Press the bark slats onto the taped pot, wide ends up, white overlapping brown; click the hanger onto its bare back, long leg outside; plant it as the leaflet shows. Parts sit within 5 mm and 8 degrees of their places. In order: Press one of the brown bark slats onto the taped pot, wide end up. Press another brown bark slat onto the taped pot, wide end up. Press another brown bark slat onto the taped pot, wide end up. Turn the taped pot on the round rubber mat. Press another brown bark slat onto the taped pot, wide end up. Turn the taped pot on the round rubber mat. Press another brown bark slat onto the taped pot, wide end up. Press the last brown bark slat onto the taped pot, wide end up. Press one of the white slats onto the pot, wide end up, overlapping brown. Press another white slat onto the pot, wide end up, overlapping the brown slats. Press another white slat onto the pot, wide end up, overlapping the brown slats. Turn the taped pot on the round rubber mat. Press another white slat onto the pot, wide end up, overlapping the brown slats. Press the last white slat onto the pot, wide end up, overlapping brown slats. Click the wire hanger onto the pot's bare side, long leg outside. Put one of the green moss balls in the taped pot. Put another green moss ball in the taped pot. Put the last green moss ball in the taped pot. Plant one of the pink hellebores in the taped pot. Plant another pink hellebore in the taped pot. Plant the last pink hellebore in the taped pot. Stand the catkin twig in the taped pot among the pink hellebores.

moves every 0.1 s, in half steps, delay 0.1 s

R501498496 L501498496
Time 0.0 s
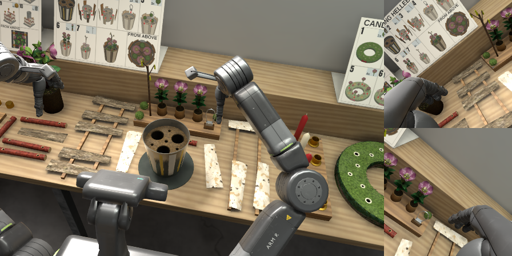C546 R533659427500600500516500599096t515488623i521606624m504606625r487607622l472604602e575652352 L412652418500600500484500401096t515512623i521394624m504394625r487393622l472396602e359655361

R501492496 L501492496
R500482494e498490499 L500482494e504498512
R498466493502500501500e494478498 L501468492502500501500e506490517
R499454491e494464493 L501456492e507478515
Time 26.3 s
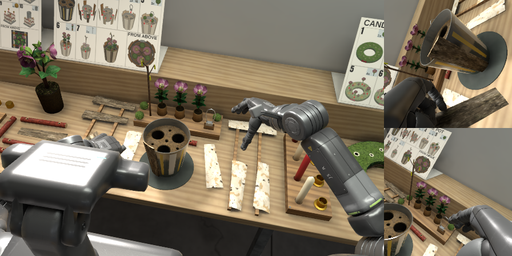C546 R544653400463592511488484598096t515488623i521606624m504606625r487607622l472604602e604642309 L452696398476592530428503430020t517477607i517429608m506455564r490457556l478459551e382695362

L583496463536532529500i500504498
L585502473539530528500
L586508481541528526500
L586518492546524526500
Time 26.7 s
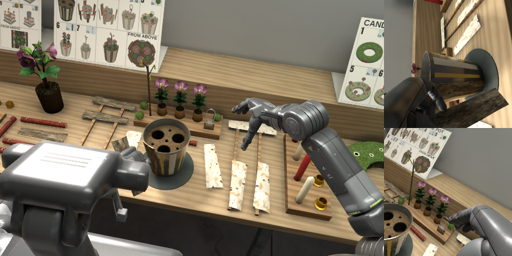C546 R544653400463592511488484598096t515488623i521606624m504606625r487607622l472604602e604642309 L469694392467575558414502449020t517477607i517429608m506455565r490457557l478459552e397693370

L587524501546520524500
L589530515550516521500t500495498i501505498
L587532525550514519500t500494498i501506498m500500499r499500499l501500499
L575536533547510516500t500493498i501507498
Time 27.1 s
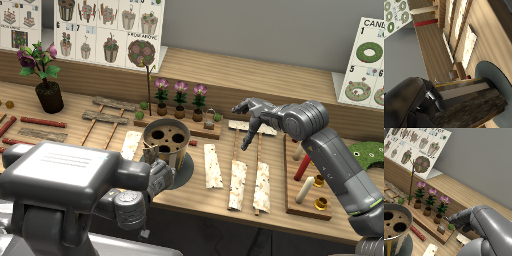C546 R544653400463592511488484598096t515488623i521606624m504606625r487607622l472604602e604642309 L487698393466545582408500462020t517478607i517429608m506455565r490457557l478459552e411692373

L559538537538508512500t500492498i501508497
L533534536523504507500t500491498m500500499r500499499l500500499e521494502
L513528533514502503500
L500520523t500491497
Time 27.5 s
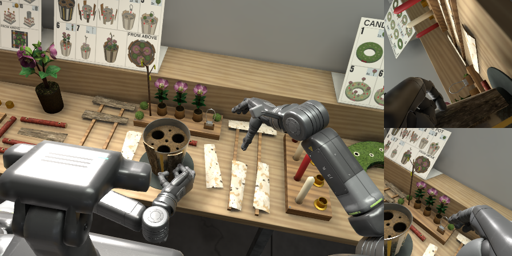C546 R544653400463592511488484598096t515488623i521606624m504606625r487607622l472604602e604642309 L500704400467518593406500467020t517477607i517429608m506455564r490457557l478459551e419692373

L494514515
L495506507
hold
Lt500494498i501506498
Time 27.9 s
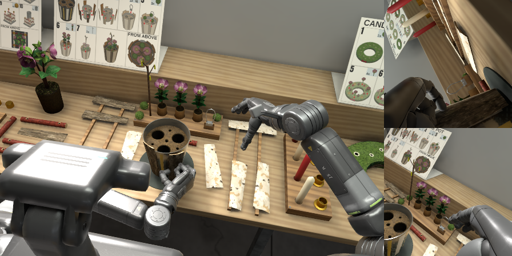C546 R544653400463592511488484598096t515488623i521606624m504606625r487607622l472604602e604642309 L500707404468515593406501467020t517477607i517429608m506455563r490457556l478459551e419692373

Lt500496499i501504499
Lm500500501r500501501l500500501
hold
L496498499i500504498m500500502
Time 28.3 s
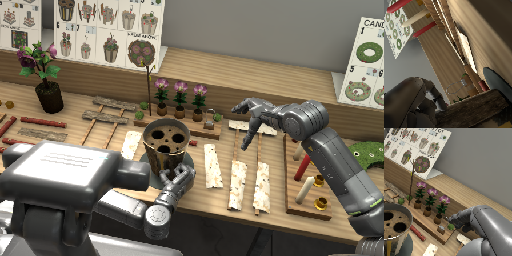C546 R544653400463592511488484598096t515488623i521606624m504606625r487607622l472604602e604642309 L500707404468515593406501467020t517477607i517429608m506455563r490457557l478459551e419692373

L495498496
hold
hold
hold
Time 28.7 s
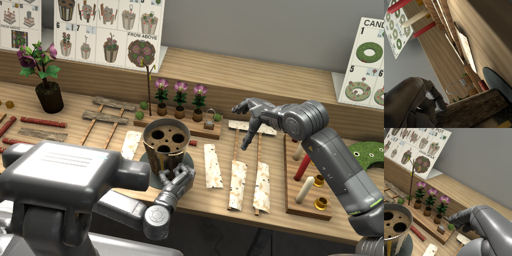C546 R544653400463592511488484598096t515488623i521606624m504606625r487607622l472604602e604642309 L500707404468515593406501467020t517477607i517429608m506455565r490458557l478459552e418692373

L497498503
L495500507
L493502512502500501500
L492504516
L490504515
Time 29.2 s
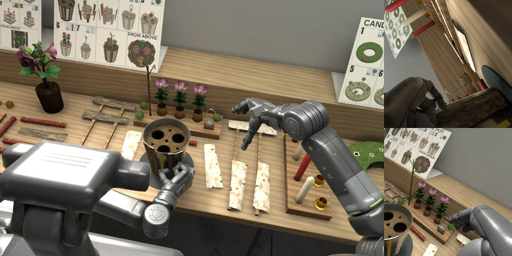C546 R544653400463592511488484598096t515488623i521606624m504606625r487607622l472604602e604642309 L499708406468515593406501467020t517477607i517429608m506455565r490458557l478459552e417692373

L491502514
L493502512
L495500509
L495498507
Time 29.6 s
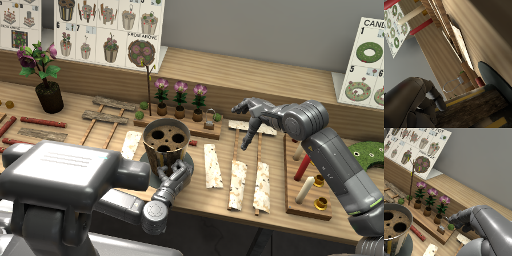C546 R544653400463592511488484598096t515488623i521606624m504606625r487607622l472604602e604642309 L498709409468515593406501467020t517477607i517429608m506455565r490458557l478459552e416691374

hold
L497498503504500501500r500500501l501500501
L497498503507500503500t500495498i501505498m500500499r500499500l501500500
L497498503507500503500t500494498i501506498
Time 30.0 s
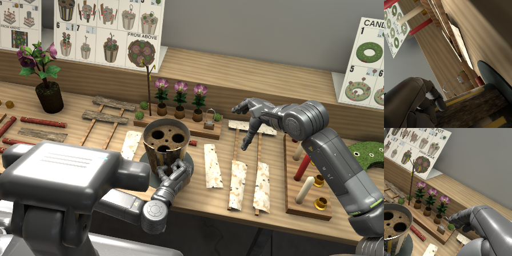C546 R544653400463592511488483598096t515488623i521606624m504606625r487607622l472604602e604642309 L498709409468513594405501467020t517477607i517429608m506455565r490458558l478459552e415691374

L497498503507500503500t500493498i501507498m500500498r500500499
Lt500492498r500500499l500500499
Lt500491498i501508498
Lr500500499
